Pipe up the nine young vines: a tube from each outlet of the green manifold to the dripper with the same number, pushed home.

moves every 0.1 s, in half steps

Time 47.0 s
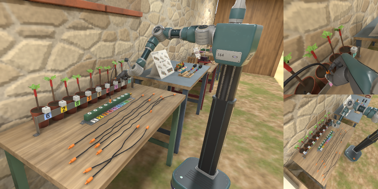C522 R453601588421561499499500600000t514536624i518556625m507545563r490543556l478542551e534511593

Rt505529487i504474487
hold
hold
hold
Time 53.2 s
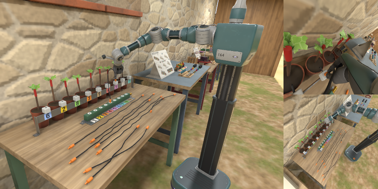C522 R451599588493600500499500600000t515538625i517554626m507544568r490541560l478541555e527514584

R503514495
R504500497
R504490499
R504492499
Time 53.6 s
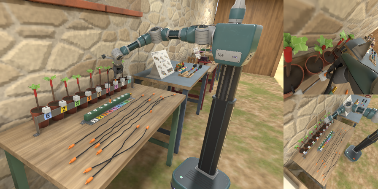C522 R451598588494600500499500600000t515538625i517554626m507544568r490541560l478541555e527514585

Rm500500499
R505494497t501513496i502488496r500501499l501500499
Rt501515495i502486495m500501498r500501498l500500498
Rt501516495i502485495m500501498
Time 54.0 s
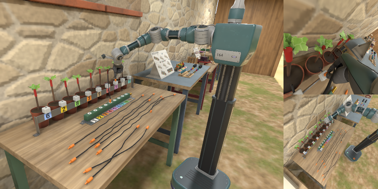C522 R451598588494600500499500600000t515538625i516554626m507544566r490542559l478541553e528513586

Rt501515495i502486495
R504498499t500507497i501494498m500499502r500500502l501500502
R504496499t500496498i499505499m500499507l500500502
R504488499t500491499i499511499m500499508r500498507l501499506
R507476496500502500500t500490500i499512499r500499505
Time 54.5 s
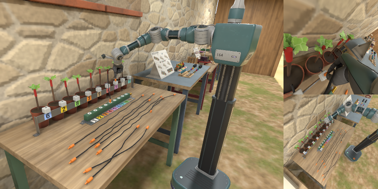C522 R451597588494600500499500600000t515535624i516557625m507543571r490541561l478540555e528513586

R513468493500506498500t500493500r500499505
R521464483499516496500i500503500
R537466470498528492500
R554472454498540488500i500499500
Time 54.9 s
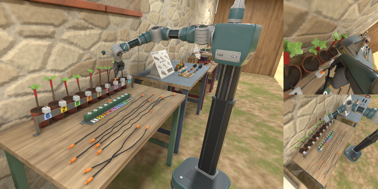C522 R455590585497600500510501600010t515529624i515565625m507543574r490540566l479540559e528512587

R567482441497552484500l500499501
R577490431496560482500
R583494428494564481500t500501500e486500481
R585494429490564482500e491498488
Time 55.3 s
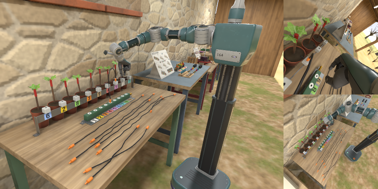C522 R470588571508600496548500588010t515529624i515565625m507543574r490540566l479539560e526512584

R586496431488564482500
R586504433484564481500
R584514433480562482500
R581528436476560481500
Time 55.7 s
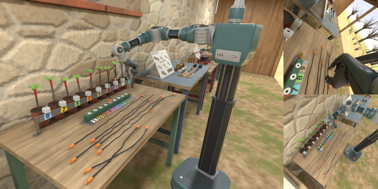C522 R485588558514597483578500563009t515529624i515565625m507543574r490540566l479539560e528512586

R579542439469558480500
R577554439461556481500
R579562439458554484500
R580564440457554489500
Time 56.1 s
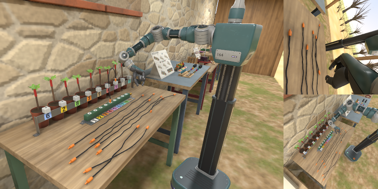C522 R503598542514586452597498524009t515529624i515565625m507543574r490540566l479539560e531511591

R581566440456554495500
R578562443457552499500
R569556451462548502500
R557548461470540504500
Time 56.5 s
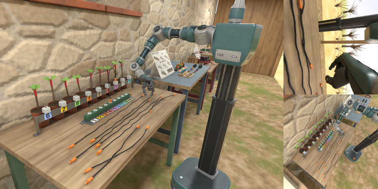C522 R517610529494568427599497489009t515529624i515565625m507543574r490540566l479539560e534511594

R541536473480528504500
R527522484489516504500
R513510493495508503500
hold
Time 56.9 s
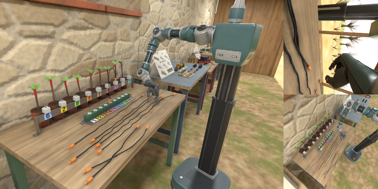C522 R523615525482560422597497475009t515529624i515565625m507543574r490540566l479539560e534512593

hold
R504518499500498500500
R504538499500496498500
R504564497500494498500
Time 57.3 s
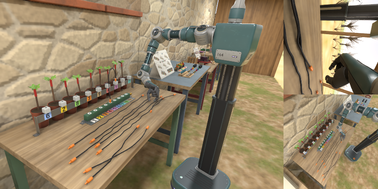C522 R523619525483559421597497476009t515529624i515565625m507543574r490540566l479539560e532515591

R501580496500494500500e466560444
R503578495e470560443
R501560496500498502500
R504542501
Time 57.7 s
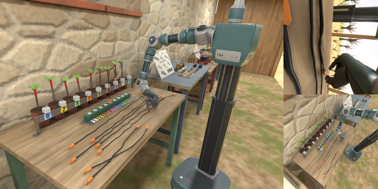C522 R523634524486559421598496480009t515529624i515565625m507543574r490540566l479539560e526526581

R502524502
R502510500
Rt502498501
hold
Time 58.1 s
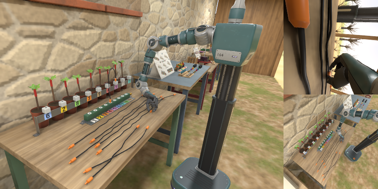C522 R523637524485559421598497480008t512530624i515565625m507543574r490540566l479539560e526529579

Rt504498501
Rt504500501i500498500
Rt503503501i500496500
R502502498
Rt503504500i500496500
